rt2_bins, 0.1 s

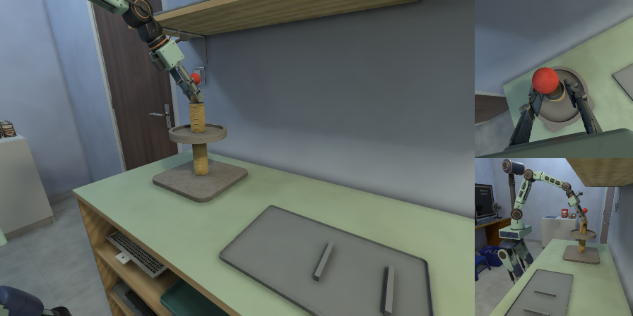R 653 -35 1176, 54 -15 -83, -25 -97 1, 52. Base. Camera 96 -641 1232, 75 56 -35, 59 -80 -1

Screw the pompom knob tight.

0 128 127 128 128 127 155 160 128 128 128
